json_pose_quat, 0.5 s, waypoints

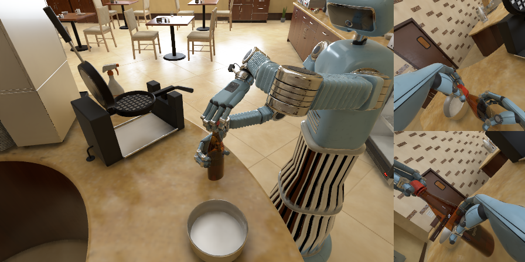R 474 200 115, -63 78 0, 78 63 0, 68, tips 17 47 129, 25 130 127, 6 131 127, -11 132 123, -28 130 107. L 477 198 267, 1 0 -100, -62 -78 -1, 25, tips 16 -73 127, 25 -114 127, 7 -114 127, -11 -109 122, -28 -111 106. Camera 438 828 704, 14 -79 -60, -99 -15 -3
{"right": {"position": [0.474, 0.200, 0.115], "rotation": [0.639, -0.305, -0.637, -0.303], "gripper": 0.068, "thumb": [0.017, 0.047, 0.129], "index": [0.025, 0.130, 0.127], "middle": [0.006, 0.131, 0.127], "ring": [-0.011, 0.132, 0.123], "little": [-0.028, 0.130, 0.107]}, "left": {"position": [0.477, 0.198, 0.267], "rotation": [0.002, -0.944, 0.330, -0.003], "gripper": 0.025, "thumb": [0.016, -0.073, 0.127], "index": [0.025, -0.114, 0.127], "middle": [0.007, -0.114, 0.127], "ring": [-0.011, -0.109, 0.122], "little": [-0.028, -0.111, 0.106]}}

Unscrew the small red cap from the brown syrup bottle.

{"right": {"position": [0.473, 0.199, 0.115], "rotation": [0.638, -0.305, -0.637, -0.305], "gripper": 0.053, "thumb": [0.016, 0.063, 0.128], "index": [0.024, 0.114, 0.127], "middle": [0.006, 0.122, 0.126], "ring": [-0.011, 0.128, 0.123], "little": [-0.028, 0.129, 0.107]}, "left": {"position": [0.477, 0.199, 0.267], "rotation": [-0.001, -0.945, 0.327, -0.001], "gripper": 0.051, "thumb": [0.016, -0.053, 0.127], "index": [0.024, -0.122, 0.127], "middle": [0.007, -0.122, 0.127], "ring": [-0.011, -0.122, 0.122], "little": [-0.028, -0.124, 0.106]}}
